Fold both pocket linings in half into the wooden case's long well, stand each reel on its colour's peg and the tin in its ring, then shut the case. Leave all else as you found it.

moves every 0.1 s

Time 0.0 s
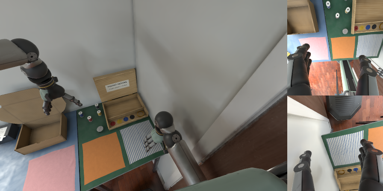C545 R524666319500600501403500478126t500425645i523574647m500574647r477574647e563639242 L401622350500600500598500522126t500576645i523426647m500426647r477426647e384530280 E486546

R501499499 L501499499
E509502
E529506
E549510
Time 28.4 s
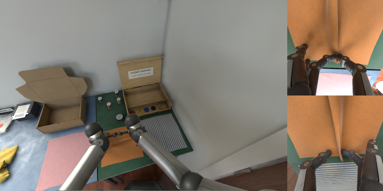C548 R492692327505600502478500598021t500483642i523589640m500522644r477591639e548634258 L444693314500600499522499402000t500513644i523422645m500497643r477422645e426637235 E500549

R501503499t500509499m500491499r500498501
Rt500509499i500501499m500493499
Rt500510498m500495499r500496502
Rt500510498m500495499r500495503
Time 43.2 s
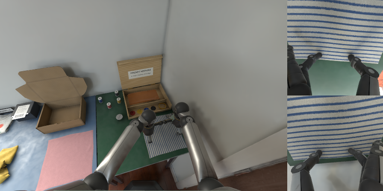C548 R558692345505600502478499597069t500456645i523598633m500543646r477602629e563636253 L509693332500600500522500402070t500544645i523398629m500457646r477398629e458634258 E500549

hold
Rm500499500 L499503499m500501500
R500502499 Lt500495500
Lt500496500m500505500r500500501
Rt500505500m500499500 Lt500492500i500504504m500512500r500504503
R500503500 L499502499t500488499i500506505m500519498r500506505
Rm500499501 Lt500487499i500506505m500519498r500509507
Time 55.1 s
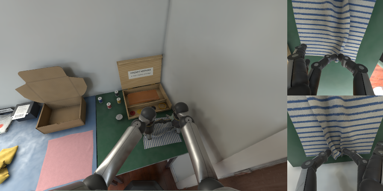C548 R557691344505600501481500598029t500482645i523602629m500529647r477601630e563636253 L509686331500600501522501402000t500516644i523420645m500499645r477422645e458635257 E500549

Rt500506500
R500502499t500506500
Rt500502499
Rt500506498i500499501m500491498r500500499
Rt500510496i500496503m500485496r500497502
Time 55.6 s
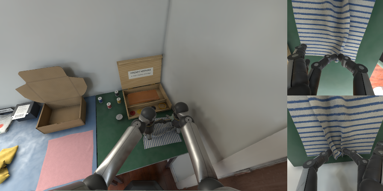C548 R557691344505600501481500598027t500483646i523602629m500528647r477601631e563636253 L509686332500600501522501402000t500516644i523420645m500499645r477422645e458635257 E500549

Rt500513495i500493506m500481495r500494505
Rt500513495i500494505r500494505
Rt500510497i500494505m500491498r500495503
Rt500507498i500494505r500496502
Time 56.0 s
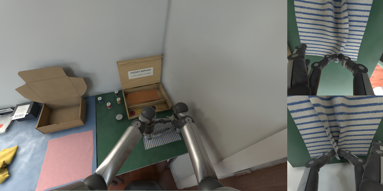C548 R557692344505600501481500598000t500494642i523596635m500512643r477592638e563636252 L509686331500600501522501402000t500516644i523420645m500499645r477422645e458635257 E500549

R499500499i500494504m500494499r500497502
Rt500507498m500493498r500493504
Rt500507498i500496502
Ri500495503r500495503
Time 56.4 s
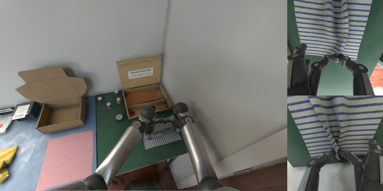C548 R557692344505600501481500598000t500495643i523589640m500512644r477585642e563636253 L509686331500600501522501402000t500516644i523420645m500499645r477422645e457635257 E500549

Rt500508497i500494503m500492497r500496502
Ri500494503
hold
Ri500495502m500491497r500497501
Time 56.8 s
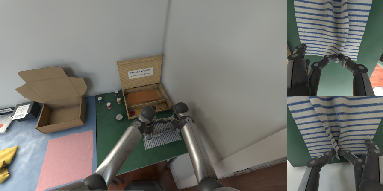C548 R557692344505600501481500598000t500495643i523580644m500512644r477580644e563636253 L509686331500600501522501402000t500516644i523420645m500499645r477422645e458635257 E500549

Ri500495502
Rr500498501
Rt500499500i500503499m500499499r500504498
Rt500476504i500514492m500519503r500513492
Rt500460503i500517489m500535503r500517490
Rt500454501i500519487m500536502r500517489
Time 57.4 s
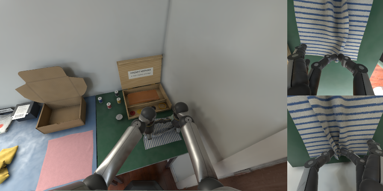C548 R557691344505600501481500598023t500484645i523590639m500525646r477590639e563636253 L509686331500600501522501402000t500516644i523420645m500499645r477422645e458635257 E500549

Rt500455498m500531499r500513490
Rt500461495m500523498
R500502498t500471494m500521498r500503497
R499501500t500495500i500501499m500519499r500503497
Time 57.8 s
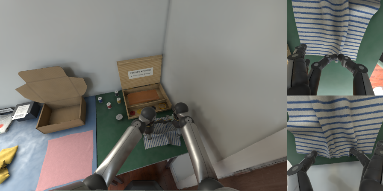C548 R557692344505600501481500598094t500439643i523602630m500550646r477600632e563637253 L509686331500600501522501402000t500516644i523420645m500499645r477422645e457635257 E500549

R499500500t500507502m500514499
R499500500t500511503
Rt500508502m500504500
R500501499m500501500
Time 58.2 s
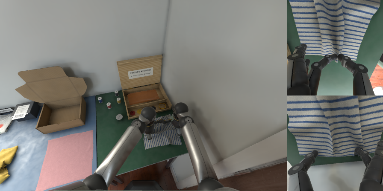C548 R557692344505600501481500598100t500444644i523603629m500562645r477600632e563637252 L509686331500600501522501402000t500516644i523420645m500499645r477422645e458635257 E500549

Rt500501501m500495501r500503497
Rt500506501i500496503m500485502r500501499
Rt500511501i500494505m500478502r500497502
R500501499t500512501i500494505m500478502r500494504
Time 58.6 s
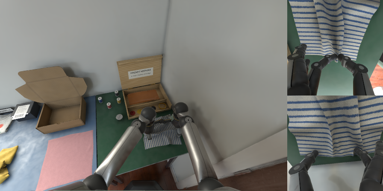C548 R557692344505600501481500598093t500446645i523600631m500556646r477598634e563636253 L509686331500600501522501402000t500516644i523420645m500499645r477422645e458635257 E500549

Ri500494505m500481501r500494505
Rt500509500i500494505m500484500r500496503
Rt500509499i500493505m500485499
R500502498i500493504m500489499r500499501
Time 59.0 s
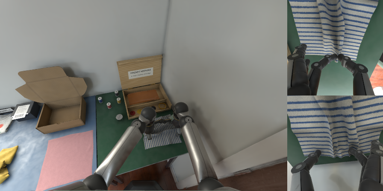C548 R557691344505600502481499598072t500454645i523593637m500544647r477590639e563636253 L509686331500600501522501402000t500516644i523420645m500499645r477422645e458635257 E500549

R500501498i500493504m500493499
Rt500505500i500493504m500496500
Rt500505500m500495500r500502499
Ri500499500m500497500r500504497
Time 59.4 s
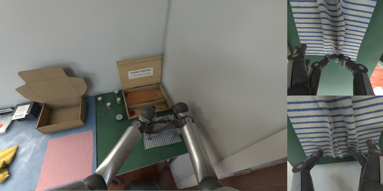C548 R557691344505600502481500598063t500459645i523584642m500540646r477589640e563636252 L509686331500600501522501402000t500516644i523420645m500499645r477422645e458635257 E500549

Ri500505497r500506496
Ri500508495r500506495
Ri500509495
Ri500507495m500498500
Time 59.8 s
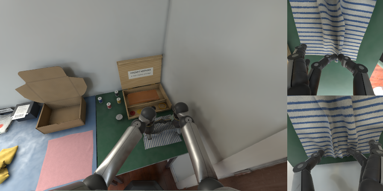C548 R557691344505600501481500598061t500461645i523591638m500540646r477595636e563636252 L509686331500600501522501402000t500516644i523420645m500499645r477422645e458635257 E500549

Rt500501500i500506496r500502498
Ri500504497r500502498
Ri500504497m500499500r500503498
hold
Ri500502498r500502499
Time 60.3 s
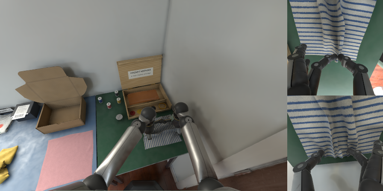C548 R557691344505600501481500598062t500461645i523598633m500540646r477599632e563636252 L509686331500600501522501402000t500516644i523420645m500499645r477422645e458635257 E500549

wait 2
R499500498t500502500i500501499m500497500r500501499 L499500499t500492497i500499499m500511494r500499500
R499499498t500506500i500498501m500491500r500499500 Lt500502499i500492495m500495499r500491495
R500497499t500508499i500494505m500488499r500496503 L499501499t500517501i500486492m500474502r500486492
R500495499i500494505r500494504 L500502499t500524501i500486492m500464502r500482489
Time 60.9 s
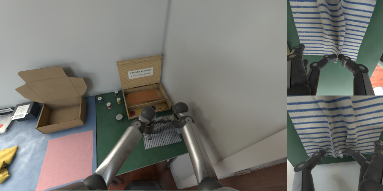C548 R557691344505600501481500598051t500465645i523597633m500534646r477596635e563636252 L509686331500600501522501402008t500518644i523413641m500493645r477415641e457635256 E500549

R499493499t500506500i500493505 L500503499i500487491r500483489
R499493498501500500500t500504500i500493504m500497500r500501499 L499502498m500482500r500488491
R500494497502500501500t500497501i500509492m500504502r500512490 L499501497501500501500
R500494494503500501500t500492500i500511492m500508501 L499499496503500501500i500496496r500498498
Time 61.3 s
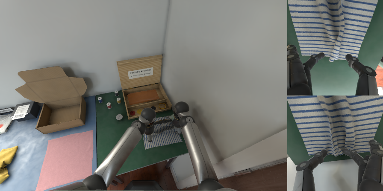C548 R557689343505600503481498598042t500469644i523591637m500529646r477591639e563637251 L509687331499600501522501402058t500538645i523401632m500463647r477398630e457635256 E500549

R500496493503500501500t500491501i500509494m500509501 L499497496504500501500
R500498496502500500500t500493500i500504497 Li500497497
Ri500502499 Lr500498498
hold
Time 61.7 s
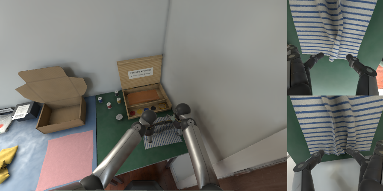C548 R557688342504600506481495598058t500461645i523602630m500537647r477597634e563637248 L509687330498600505522505403060t500539645i523401632m500462647r477399631e454635256 E500549

R500499497501500500500r500505495 L500500498501500500500
R501498490505499501500 L500501492505500501500
R502498484509498502500i500501499 L500502486509500502500i500496496
R502498482510498502500 L499502485510500502500
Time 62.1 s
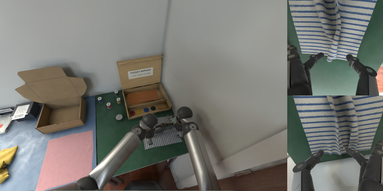C548 R558687338503599512480489597060t500460645i523601630m500538647r477598633e563638240 L509688327497599512522512403060t500539645i523401632m500462647r477399631e448636255 E500549

R501499485508499502500 L499502488508500501500
R501501492505499501500 L500502494504500501500
R501502497503499501500i500502498 L501502497502500500500
R501501499 L500502499
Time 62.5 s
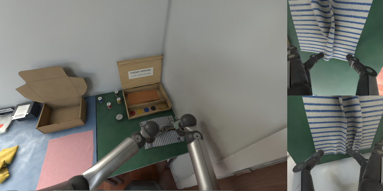C548 R558688335500598521478479595060t500460645i523601631m500538647r477598633e562638232 L509689325495598520521521405060t500539645i523401632m500462647r477399631e442636256 E500549

R500501499
L499500499
R500501499 L500501499
hold
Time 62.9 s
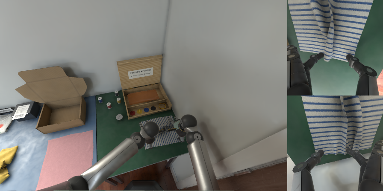C548 R558688335500598521478479595060t500460645i523601631m500538647r477598633e562638232 L509689325496598520522521405060t500539645i523401632m500462647r477399631e441636256 E500549

R500501499 L500501499
R501501496 L501501496
R502501492 L503501491
R504500489 L504501487
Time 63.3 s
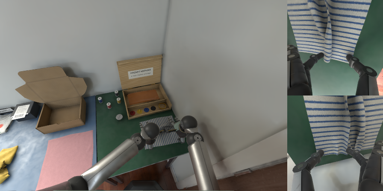C548 R559689333500598521478479595060t500460645i523601631m500538647r477598633e562638230 L510690323496598520521521405060t500539645i523401632m500462647r477399631e441636255 E500549

R505500488 L505501486
R505501487 L506501485
R505501487 L506501484
R506502486 L506502484
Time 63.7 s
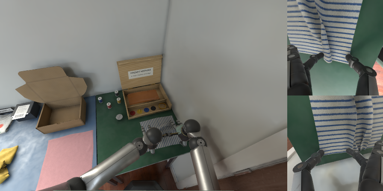C548 R561690328500598521478479595058t500462645i523601631m500538647r477598633e561638225 L513691317496598520522521405058t500538645i523401632m500462647r477399631e440636255 E500549

R506502486 L506503484t500503500
R506503486 L506503485t500505500
R505503488t500495501 L505503486
R504503490t500493501 L503502490t500509501
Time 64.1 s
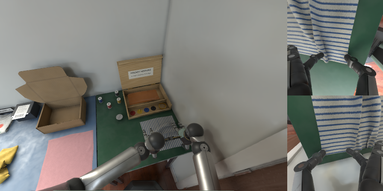C548 R564690324500598522478479595054t500466644i523601631m500538647r477598633e560637220 L515691312496598520522521405055t500534644i523401632m500462647r477399631e439636254 E500549

R503503493t500491502 L502502493t500510501
Rt500489502 L501502496t500511501
Rt500488502 Lt500513501
Rt500487502 Lt500514501
Rt500486501 Lt500514501
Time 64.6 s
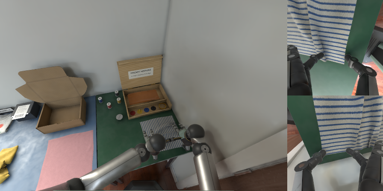C548 R564690323500598522478479595054t500466645i523601631m500538647r477598633e559637219 L516691310496598520522520405056t500536644i523401632m500462647r477399631e439636254 E500549

R501502496t500498501i500502498m500497500 L500502497t500502502i500497497m500503500r500498498
R501499496t500501501m500495500 L500499497t500497501m500505500
R501495498t500502501m500495500 L500495498m500505500
R498490504499500499500t500502500i500502498m500495500 L498490503499500500500t500497500m500505499r500498498
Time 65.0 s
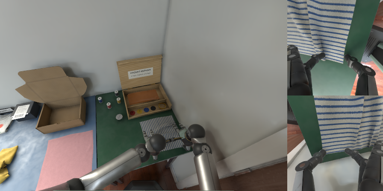C548 R564689322500598521478480596049t500467645i523600631m500533647r477598633e559637219 L515690310495598520521520404050t500534645i523402633m500466647r477400631e439636254 E500549

R495488512497500499500t500504499i500501499m500495499r500504496 L497487510497500499500t500497500m500504499r500498498
R493490521495500498500t500501500i500502498m500499500r500505496 L495490517495500499500t500499500m500501500
R490494528493500498500i500504497m500499500r500504496 L493494523493500499500t500499500m500501500
R490497530492500498500 L492497524492500499500t500501500r500496497
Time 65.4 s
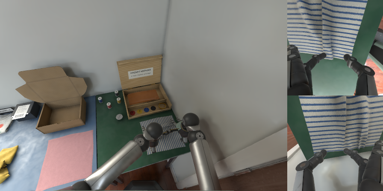C548 R561685332503599512478489597045t500468645i523601630m500531647r477599632e562638232 L513686318497599510522511403047t500532645i523402633m500468646r477400632e446637252 E500549

R491500527492500498500i500502498r500504496 L493500522493500499500t500499500m500501500
R493503521493500498500r500504496 L494503519494499499500r500498498
R494504515495500499500r500504496 L495505515495499499500
R497504509497500499500 L497504508497500499500
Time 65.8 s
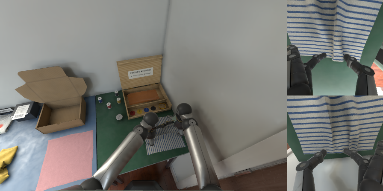C548 R558687340505600502478499598045t500468645i523602629m500530647r477598633e563637247 L511688325499600501522501403045t500532645i523402633m500469646r477397629e455636253 E500549

R498503505 L499503504
R499501501499500500500
L499500499500500500500
Rr500506494 L499499499
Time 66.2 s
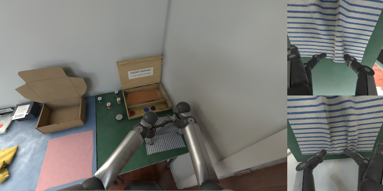C548 R558688341505600501478500598045t500468645i523602629m500530647r477598633e563637250 L511689326499600500522500403045t500532645i523402633m500469646r477398629e456635254 E500549

hold
Rr500504496
Rr500504496
R499501500 L499501500
R499505502501500500500r500504496 L499505503500500499500
R498507503 L498508504
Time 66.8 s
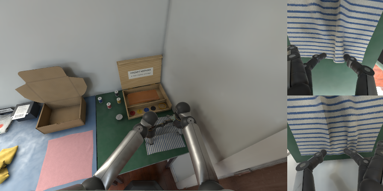C548 R558689342505600502478500598045t500468645i523602629m500530647r477598633e563637251 L511690327500600500522500403045t500532645i523402633m500469646r477398629e457635255 E500549

R499505502 L499506502
R499503500 L499503500
R500502499r500504496 L499502499
R500502498 L499503499t500501500
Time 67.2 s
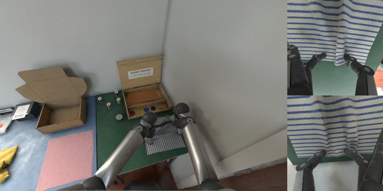C548 R558691343505600502478499598045t500468645i523602629m500530647r477598633e563637251 L511692328500600500522500403045t500532645i523402633m500469646r477398629e457635255 E500549

R500502499
R499502499
R499502499r500504496
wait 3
Rt500500499r500504496 L499500499
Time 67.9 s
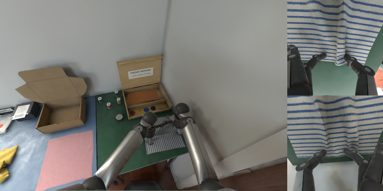C548 R558691343505600502478500598045t500467645i523602629m500530646r477597634e563637251 L511692328500600500522500403046t500533645i523402633m500469646r477398629e457635255 E500549

Rm500501500 L499502499
R500503499 L499503499
Rt500501500 L499503499t500499500
Rm500501501
R499502499499500500500t500502500m500497500r500505496
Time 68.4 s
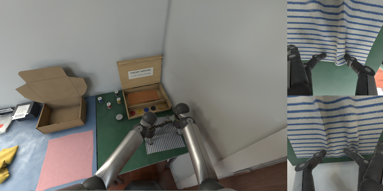C548 R558692343505600502478499598045t500467644i523602629m500530646r477597634e563637252 L511693328500600500522500403046t500533645i523402633m500469646r477398629e457635255 E500549

Rt500506499i500496504m500491498r500503498
Rt500510499i500494505m500485497r500498501
Rt500508499i500494505m500488498r500494505 Lm500501501
Ri500494505m500495499r500494505
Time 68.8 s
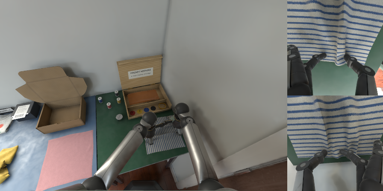C548 R558692343505600501478501598030t500470644i523597634m500518644r477596635e563637252 L511693328500600500522500403046t500533645i523402633m500469646r477398629e457635255 E500549

R499502500i500494505m500500501r500493505
Rt500497501i500506495m500512503r500506495
R499502501i500506495r500510492
R499502501500500500500t500496501i500508493m500511502r500508493
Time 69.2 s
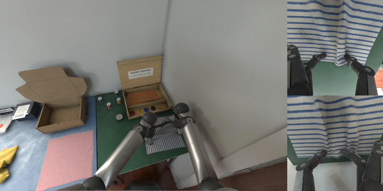C548 R558692343505600500478501597036t500469645i523600632m500523645r477600632e563637253 L511693328500600500522500403046t500533645i523402633m500469647r477398629e457635255 E500549

Rm500511502r500504496
Rt500497501m500511502r500503497
Rt500497501m500513502r500504496 Lt500498501
Rm500514502r500504496
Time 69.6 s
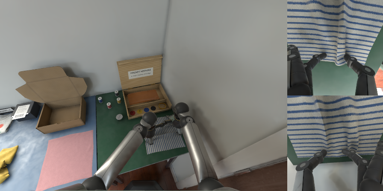C548 R558692343506600500478501597040t500469645i523603629m500526645r477599632e563637253 L511692328500600500522500403046t500533645i523402633m500470647r477398629e457635255 E500549

Rt500496501m500513502r500504496
Rm500513502r500504496
Rr500504496 Lt500498500
Rm500513503 Lm500501500
Rt500498501m500510503 Lt500497500m500502500
R499502500t500503500m500500501 L499503500t500494500m500505500
R499502502499500500500t500505500m500497501 L499502501m500506500
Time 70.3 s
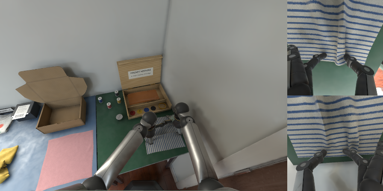C548 R558691343505600500478501598041t500469645i523603629m500527646r477598633e563637253 L511692329500600500522500403045t500532646i523402633m500470647r477398629e457635256 E500549

R499502503t500506500m500496501 L499502501500500500500t500498499
R499501503m500497501 L499502502m500506499
R499501502t500506500m500497501 Lm500506499
R499502502t500506500m500496501 L499501500m500506500
